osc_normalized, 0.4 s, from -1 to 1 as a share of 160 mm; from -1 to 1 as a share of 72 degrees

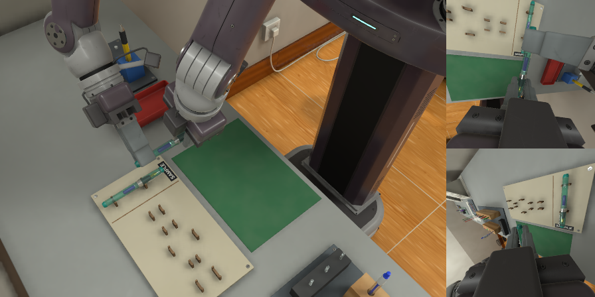R 505 -41 153, 0 68 -73, -1 -73 -68, 11. L 422 -34 154, -1 -33 -94, 0 -94 33, 15. Base. Camera 644 347 721, -36 -46 -81, -78 62 0

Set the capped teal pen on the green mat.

[-0.001, 0.003, 0.000, 0.000, 0.002, -0.002, 0.41, 0.000, 0.000, 0.000, 0.000, 0.000, 0.000, 1.00, 0.000, 0.000, 0.000]
